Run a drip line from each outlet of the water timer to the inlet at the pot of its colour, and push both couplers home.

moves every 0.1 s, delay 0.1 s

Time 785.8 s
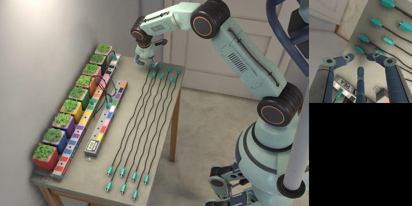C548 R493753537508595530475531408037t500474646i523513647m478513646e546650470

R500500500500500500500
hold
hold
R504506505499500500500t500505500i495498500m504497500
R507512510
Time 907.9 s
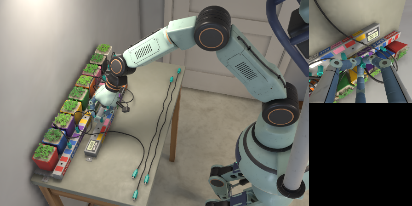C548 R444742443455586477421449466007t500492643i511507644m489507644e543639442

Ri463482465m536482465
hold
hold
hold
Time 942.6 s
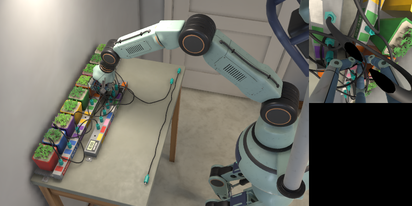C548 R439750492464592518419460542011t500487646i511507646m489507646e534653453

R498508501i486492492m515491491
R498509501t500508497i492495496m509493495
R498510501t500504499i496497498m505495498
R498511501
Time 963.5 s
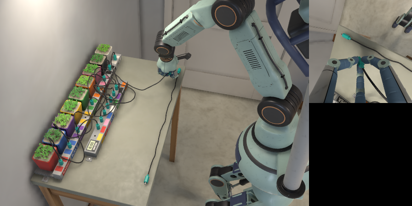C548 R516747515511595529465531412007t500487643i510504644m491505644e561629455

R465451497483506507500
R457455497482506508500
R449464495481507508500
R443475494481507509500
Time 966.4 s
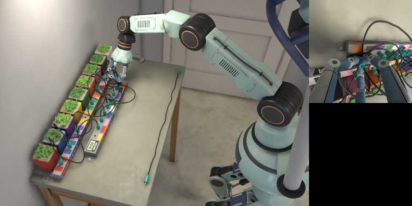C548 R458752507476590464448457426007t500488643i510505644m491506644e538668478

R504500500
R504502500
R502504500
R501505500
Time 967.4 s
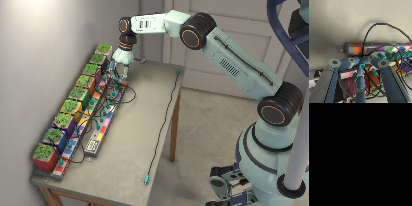C548 R460753507476590464448457426007t500488643i510506644m491506644e538667478

R499497500
R496497500
R493499500
R492500500
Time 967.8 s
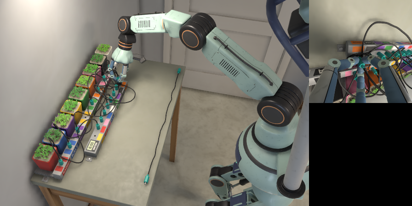C548 R458752507476590464448457426007t500488643i510506644m491506644e538668478

R491500500500499500500
hold
R499500500500500500500
R505498500
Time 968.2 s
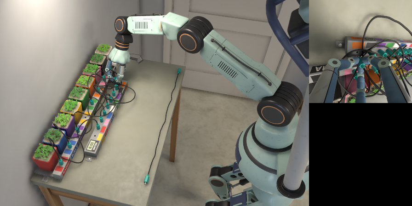C548 R456752507477590464448457426007t500488643i510506644m491506644e537671478

R510499500t500526482i461482461m539481460
R509501500
R506503500
R503504500
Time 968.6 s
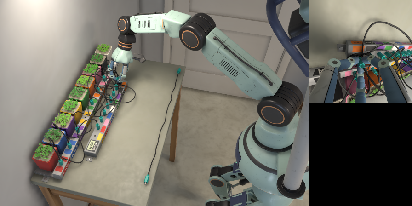C548 R459752507476590464448457426007t500488643i510506644m491506644e538668478

R501505500
R500505500i461483462m539481461
hold
hold
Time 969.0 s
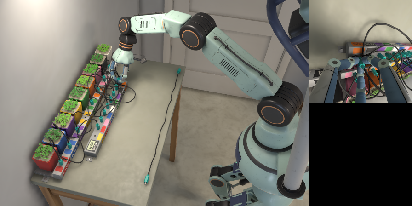C548 R460753507476590464448457426007t500488643i509506644m491506644e538667478

Rm539482462
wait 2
R500504500500495500500
R499504500500490500500
R499504500500485499500
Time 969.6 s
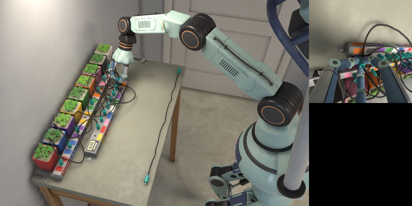C548 R460753507478590463452457423007t500488643i509506644m491506644e538668478

R499504500500483499500
R499504500500483500500t500525483i461482463
R499505500500485500500
R499511500500490500500
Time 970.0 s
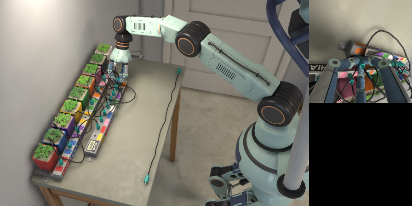C548 R460753507488591459473457414007t500489643i510507644m491507644e535679480

R500517500500495499500
R500521500t500527480i463477463m536477462
R499524500
R500522499
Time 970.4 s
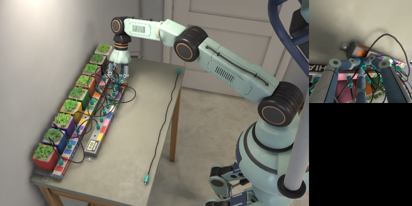C548 R460756508490591459477458412007t500492640i509510644m491509644e534684481

Rt500522484i464475462
R499513499499500499500
R499507499
R499504499
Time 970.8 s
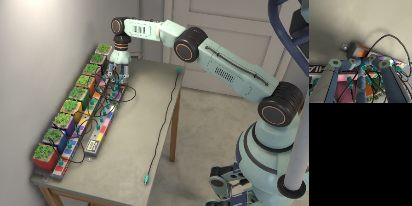C548 R460756508490590458477457413007t500492640i509509644m491509644e534684481

R499502500
R500502500
R500502500
hold
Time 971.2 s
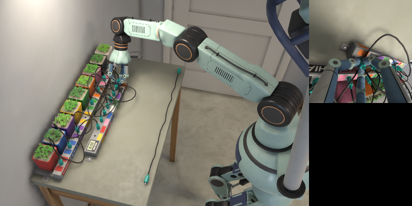C548 R460755507490590458477457413006t500491641i509508644m491508645e534684481

hold
Rt500521486i467478467m534478467
Rt500507496i482487486m518487486
R500501500t500490503i504500499m496500499
R500499501t500484505i513505502m487505502
R500498501t500482506i514507502m486506502
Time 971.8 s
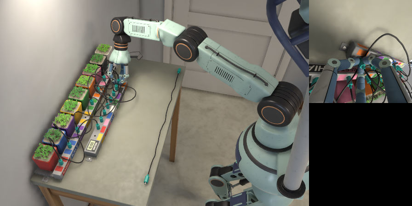C548 R460755507490590458477457413014t500487642i513508644m487508645e534683481

R500498501t500481506i512506502
R500493501t500482505i504502501m496502501
R501487503t500484504
R501482503t500488503
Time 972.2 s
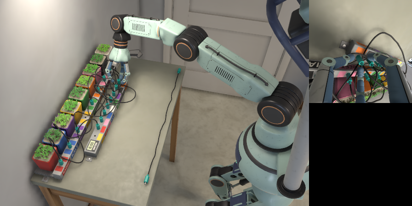C548 R460751508490590458477457413042t500468647i523514647m477513647e534682481

R501477502t500501500
R505468501502500500500t500508499
R511459503504500499500
R524454507508500498500t500505499
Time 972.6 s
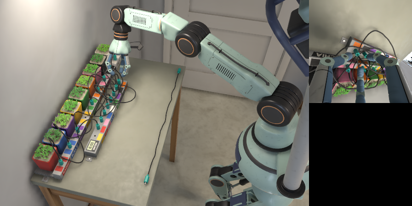C548 R462738509490592461477460411039t500472647i523513647m477513647e537673480

R537456510511500497500
R549463513514500496500
R556475515516499495500t500501500
R558487517516499495500
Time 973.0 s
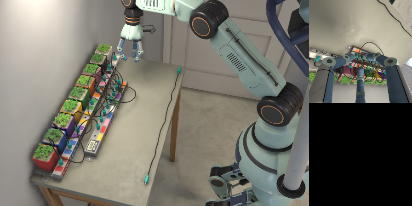C548 R479723514494597477475476406037t500473647i523513647m477513647e546652474

R559496517516499495500
R561506517517499495500
R559514516517500495500
R554525515517500495500
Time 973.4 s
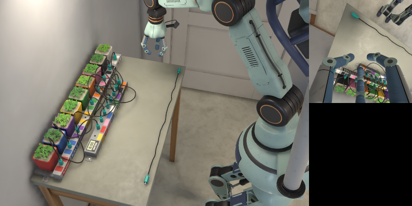C548 R508724523501600504475504403037t500474647i523513647m477513647e563630462

R548536514516500495500
R538545511515499496500
R526548508513499497500
R514543504509500497500
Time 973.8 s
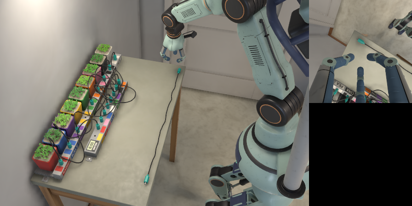C548 R525741528506597525476526406037t500474647i523513647m477513647e566628460

R506535501506500498500
R502524500
R501516500
R500508500
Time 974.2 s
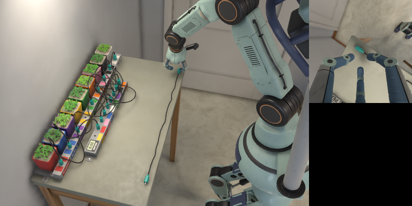C548 R527752529508595530477531408037t500474647i523513647m477513647e563631463

hold
hold
hold
hold
R504506506t500506500i496498500m505497500
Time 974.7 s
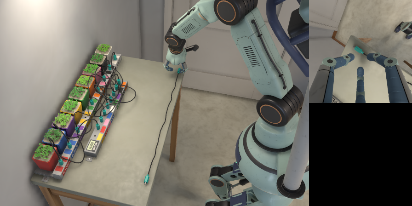C548 R526753529508595530477531408037t500474647i523513647m477513647e562632463

R507513510499501500500
R507516510498501500500t500506500i496497500m505497500
R505514508498500501500i496497500m504498500
R503512504499500501500t500502499i498499499m502499499
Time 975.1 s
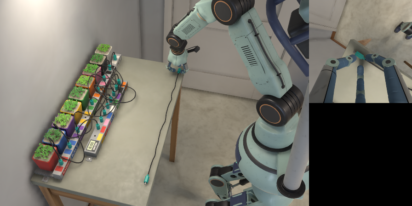C548 R529758532508596528476529407026t500481647i519511647m482510647e561634467

R502510502t500501500i497499500m502499500
R501507502
R501504503
R501503504499500500500t500499501
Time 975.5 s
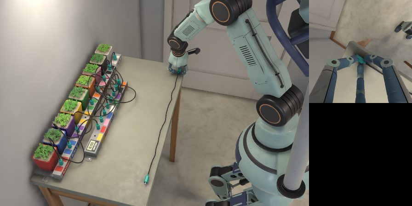C548 R530762534507596528476529407020t500484646i516509647m484509647e560637470

R501503505497500500500t500497501
R501503504
hold
R500503500499500500500t500497502
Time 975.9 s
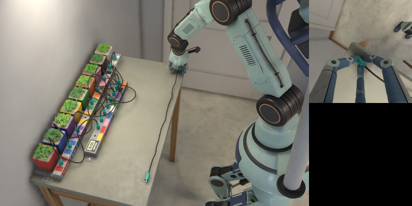C548 R530762535507596526476527407020t500482646i516509647m484509647e560637471

hold
hold
hold
R501502501503500499500t500499501i496497500m505497500
R501502502506500498500t500499500
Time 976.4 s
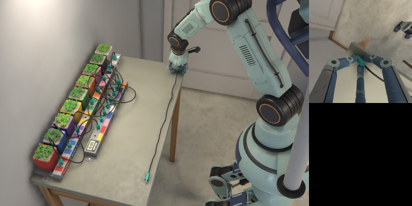C548 R530762535507596526476527407021t500481647i516509647m484509647e560637471

R500501501507500498500t500501500i495497500m505497500
R500500501506500499500t500507497i492496496m508496496
Rt500509497i492496495m508496495
R500499500501500500500t500509496i490495494m510495494
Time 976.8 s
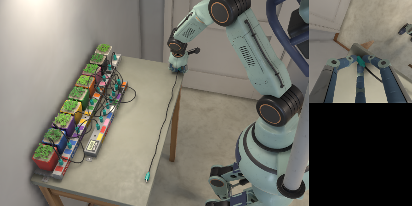C548 R530762536509594534476535409014t500482647i512507647m488506647e559637470

R499493496i490495494m510494494
R498487493t500508497i489494494m511494494
R497483491t500508497i488494494m513494493
R498485491t500509496i487494493m514493492
